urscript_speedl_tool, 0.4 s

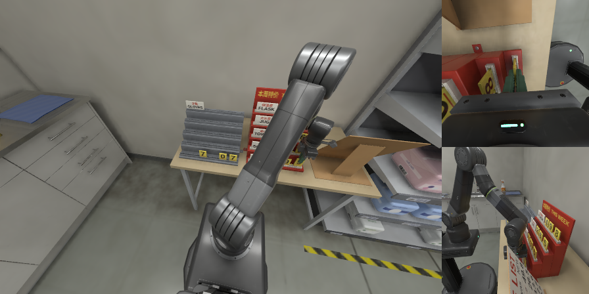R 426 622 489, 0 100 0, -17 0 -98, 4. Base. Camera 702, 0 73 69, 100 0 0

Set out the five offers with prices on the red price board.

speedl(in_tool([0.000, 0.000, 0.022, 0.00, -0.01, 0.00]), a=5)
rq_move(255)
set_base([0.000, 0.000, 0.000])
